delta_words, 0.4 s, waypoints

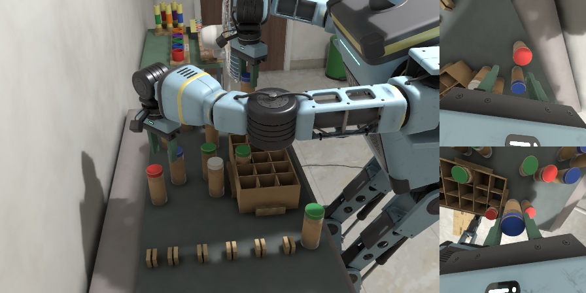R 70 491 1032, -1 100 1, -56 -1 83, 43. L -165 580 793, 1 100 1, -77 1 64, 58. Base. Camera 752, -2 58 81, 100 3 0

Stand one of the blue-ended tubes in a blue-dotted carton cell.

R right 20 down 1 near 99 ccw 10 close 5 L left 30 down 12 near 8 tipleft 1
